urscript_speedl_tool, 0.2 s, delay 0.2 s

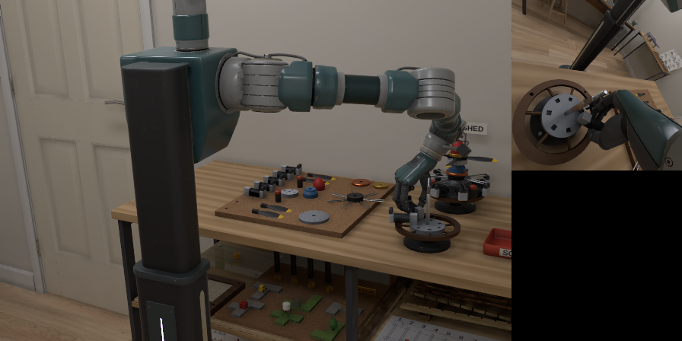R 378 615 1569, 4 100 9, -96 7 -29, 20, tips 14 29 124, 24 63 125, 6 64 125, -10 43 56, -22 41 51. Base. Camera 695, -1 30 95, 100 5 0

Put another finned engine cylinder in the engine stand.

speedl(in_tool([-0.004, -0.002, 0.017, -0.13, 0.05, -0.13]), a=5)
rq_move(241)
set_thumb([0.000, 0.000, 0.000])
set_index([0.000, 0.000, 0.000])
set_middle([0.000, 0.000, 0.000])
set_ring([0.000, 0.000, 0.000])
set_little([0.000, 0.000, 0.000])
set_base([0.000, 0.000, 0.00])
